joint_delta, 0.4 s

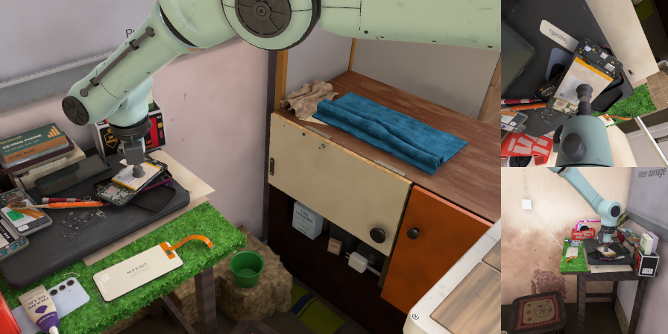R joints -26 87 -6 44 8 49 48, 939 169 50, 0 0 -100, -45 -89 0, 0. Camera 286 479 616, 58 -53 -62, -67 -74 1

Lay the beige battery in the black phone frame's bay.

R501513502485497501503500
